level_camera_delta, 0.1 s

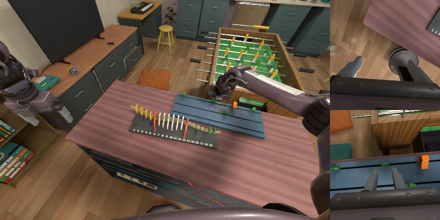R 299 567 575, 17 85 50, 95 -1 -31, 32. L -411 409 293, 0 100 0, 99 0 11, 110. Base. Head -7 50. Camera 675, 0 77 64, 100 0 0

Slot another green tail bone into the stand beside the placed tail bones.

R501504502500500500500 L500500500500500500500 B500500500
